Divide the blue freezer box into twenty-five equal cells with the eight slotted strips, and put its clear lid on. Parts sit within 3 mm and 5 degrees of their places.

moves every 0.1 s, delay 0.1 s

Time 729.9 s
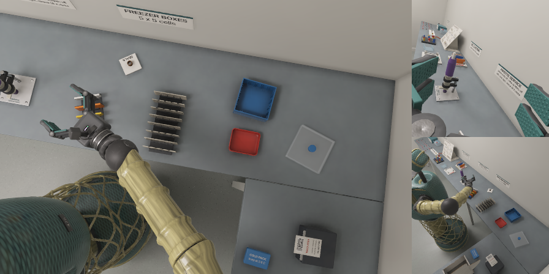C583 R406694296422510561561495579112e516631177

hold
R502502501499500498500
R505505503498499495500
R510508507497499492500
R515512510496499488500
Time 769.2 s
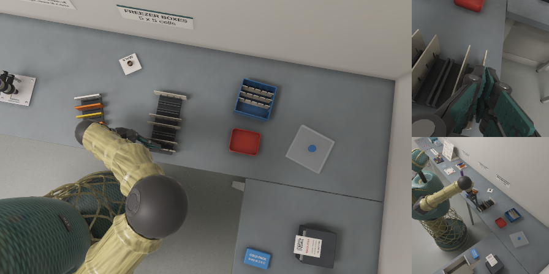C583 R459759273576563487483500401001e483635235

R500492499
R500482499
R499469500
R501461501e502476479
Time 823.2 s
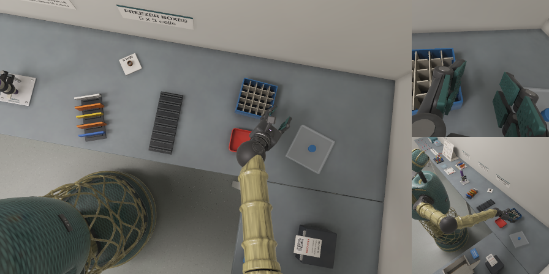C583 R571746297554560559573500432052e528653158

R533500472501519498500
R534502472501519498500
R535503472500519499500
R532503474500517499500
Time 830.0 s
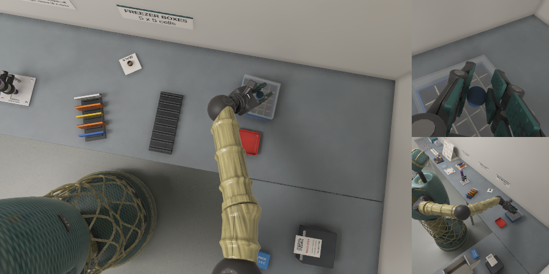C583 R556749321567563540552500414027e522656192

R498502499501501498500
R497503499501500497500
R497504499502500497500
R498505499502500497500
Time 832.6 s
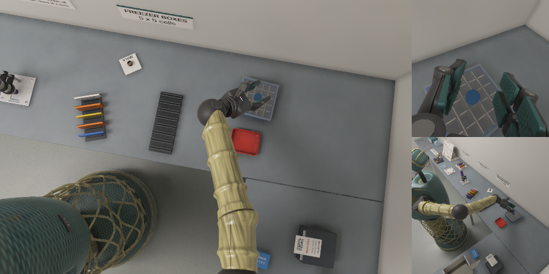C583 R550739318571557542551501414052e521650188

R485476491
R489483494
R494490497
R497496499
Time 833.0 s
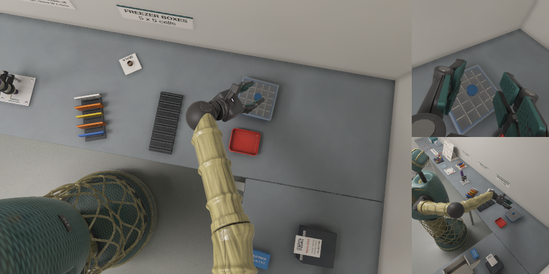C583 R543728313571557542551500414052e520642183

hold
hold
hold
hold
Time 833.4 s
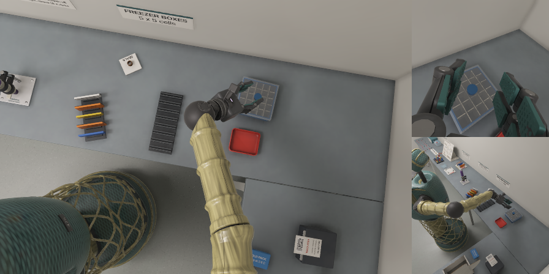C583 R542727313571557542551500414052e519641182

hold
hold
hold
hold
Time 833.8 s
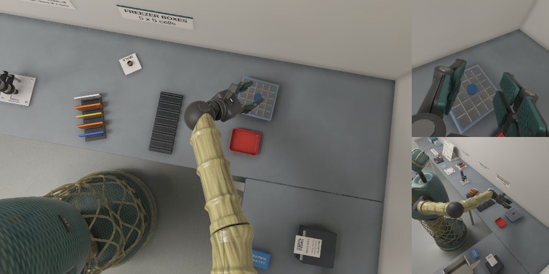C583 R542727313571557542551500414052e519641182

hold
hold
hold
hold
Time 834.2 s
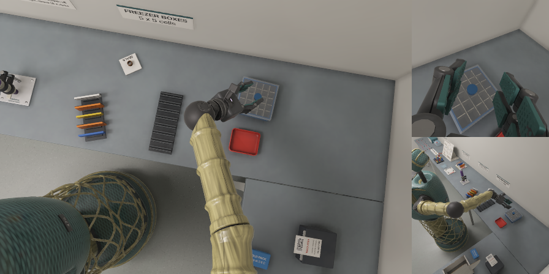C583 R542727313571557542551500414052e519641182

done
